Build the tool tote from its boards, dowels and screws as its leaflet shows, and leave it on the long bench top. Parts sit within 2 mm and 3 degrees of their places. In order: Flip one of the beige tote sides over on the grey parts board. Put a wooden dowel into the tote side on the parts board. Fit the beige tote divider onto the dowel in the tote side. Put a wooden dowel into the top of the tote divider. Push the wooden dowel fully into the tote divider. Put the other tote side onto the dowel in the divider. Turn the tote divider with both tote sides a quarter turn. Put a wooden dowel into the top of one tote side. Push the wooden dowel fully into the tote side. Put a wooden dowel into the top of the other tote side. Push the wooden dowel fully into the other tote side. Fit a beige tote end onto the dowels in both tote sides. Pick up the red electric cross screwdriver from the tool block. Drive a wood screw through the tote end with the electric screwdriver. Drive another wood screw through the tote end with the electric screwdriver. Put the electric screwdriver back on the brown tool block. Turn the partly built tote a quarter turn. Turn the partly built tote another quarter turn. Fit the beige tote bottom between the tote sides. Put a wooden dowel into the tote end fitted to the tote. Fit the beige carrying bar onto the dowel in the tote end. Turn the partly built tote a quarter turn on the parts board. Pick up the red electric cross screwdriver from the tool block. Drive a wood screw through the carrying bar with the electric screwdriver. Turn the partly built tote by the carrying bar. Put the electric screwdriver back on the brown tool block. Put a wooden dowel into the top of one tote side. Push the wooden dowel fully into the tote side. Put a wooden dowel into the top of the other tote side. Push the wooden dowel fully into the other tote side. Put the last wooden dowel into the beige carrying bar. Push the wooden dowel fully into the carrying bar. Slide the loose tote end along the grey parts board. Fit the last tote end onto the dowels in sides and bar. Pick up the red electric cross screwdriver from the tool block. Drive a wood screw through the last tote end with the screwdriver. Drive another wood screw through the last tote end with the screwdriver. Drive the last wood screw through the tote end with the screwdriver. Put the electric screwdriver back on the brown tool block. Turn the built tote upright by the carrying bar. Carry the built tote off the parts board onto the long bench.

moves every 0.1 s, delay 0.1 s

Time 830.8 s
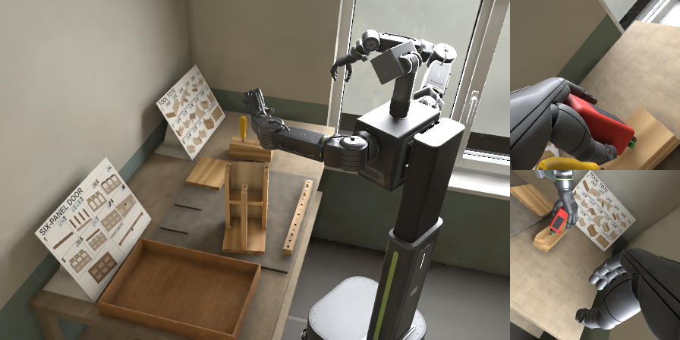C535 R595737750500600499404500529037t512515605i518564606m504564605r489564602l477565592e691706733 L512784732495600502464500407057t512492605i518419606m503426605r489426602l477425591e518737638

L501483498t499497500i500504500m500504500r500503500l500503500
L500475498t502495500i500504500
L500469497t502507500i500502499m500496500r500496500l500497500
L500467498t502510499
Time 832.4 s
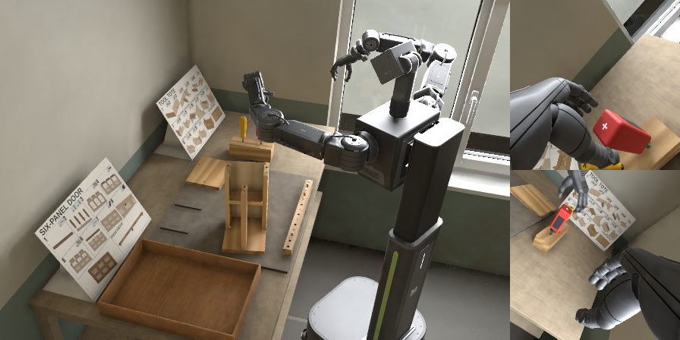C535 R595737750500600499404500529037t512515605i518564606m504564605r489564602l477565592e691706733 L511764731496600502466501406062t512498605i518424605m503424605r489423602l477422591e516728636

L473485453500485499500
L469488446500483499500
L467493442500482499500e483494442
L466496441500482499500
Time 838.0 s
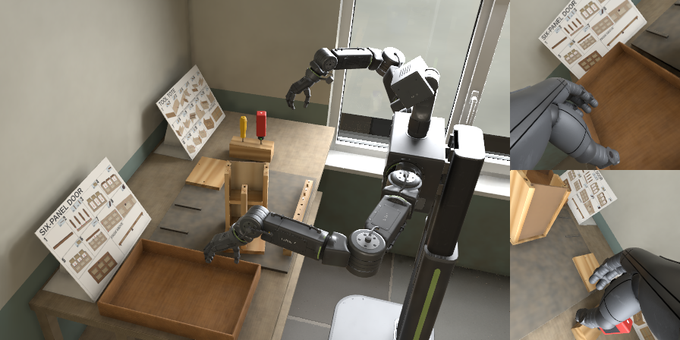C535 R545737688500600500403500476037t512515605i518564606m504564605r489564602l477565592e636706722 L480769517501600500596499471062t512498605i518424605m503424605r489423602l477422591e571729483

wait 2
Rt500498500i500503500m500497499
Rt500491501i498511501m500486491r501492498l500496500
Rt500482500i496519500m501475475r502475483l502482494
Rt500478499i496520498m501478466r502471466l505468478
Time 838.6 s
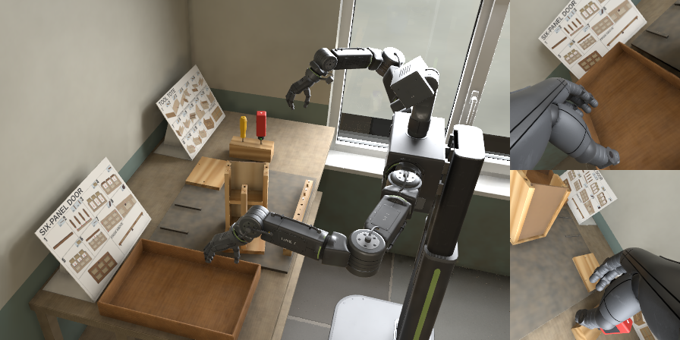C535 R545737688500600500403500476039t512512605i517568606m504558603r489562601l477564592e636706722 L480769517501600500596499471062t512498605i518424605m503424605r489423602l477422591e571729483

Rt500483498i497513497m501489470r500482462l504474464
Rm501497483r500494474l502487469
hold
Rm500500497l500500493
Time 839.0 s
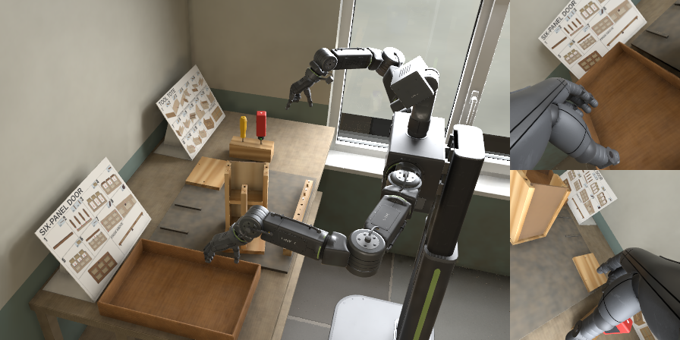C535 R545737688500600500403500476059t512491604i513588604m505537567r491534564l482532562e636706722 L480769517501600500596499471062t512498605i518424605m503424605r489423602l477422591e571729483

R502500500t500506501i500498501r501500497l500501496
R503505498t500512501i500492501
R504512495t500515501i500489501
R506525490500501500500t500513500i500488500
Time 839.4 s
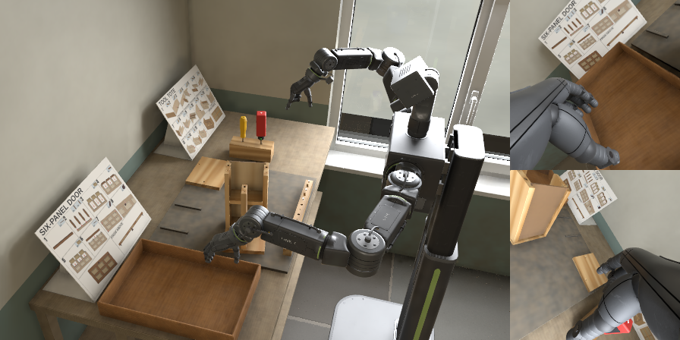C535 R546737688500600500403500476053t513496604i513585605m505537563r492534556l482533550e636706722 L480769517501600500596499471062t512498605i518424605m503424605r489423602l477422591e571729483

R508537485500502500500t500512500i500488500
R511549481t500514500i500488500
R512555478500502500500t500514500i500487500
R513558476500503501500t500510500i500488500
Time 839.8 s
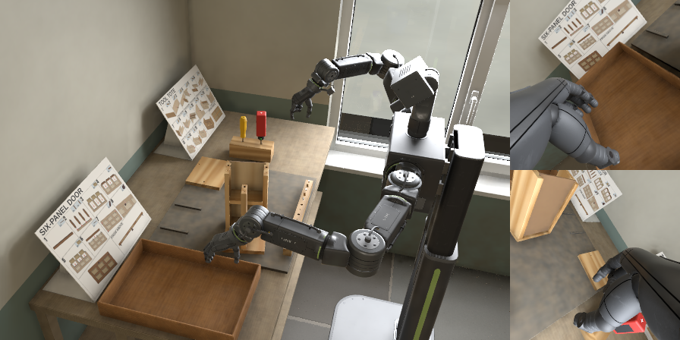C535 R547746685501600500402501478031t512510604i513571605m505537563r492534556l482533550e637710723 L480769517501600500596499471062t512498605i518424605m503424605r489423602l477422591e571729483

R513558476500503501500t500501499i500495499
R513558476500503501500t502519494i503479494m500500498r500500498l501500499
R513559476500502500500t500502500i499497500m501500500r500500499l501500500e484521502
R513559476500502500500t501512497i501488497m500500499l500500499
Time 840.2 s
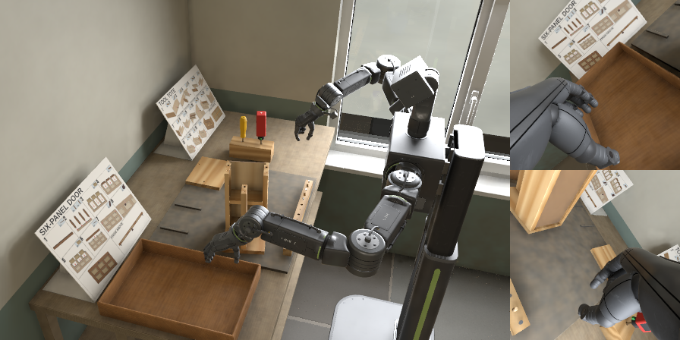C535 R551769676500600500402500482010t513524603i514555604m505537562r492534555l482533550e635715724 L480769517501600500596499471062t512498605i518424605m503424605r489423602l477422591e571729483

R513559476500502500500t499493502i498507502m500500501r500500501l500500501
R512556479
R511553481500502501500
R508546487t500497501
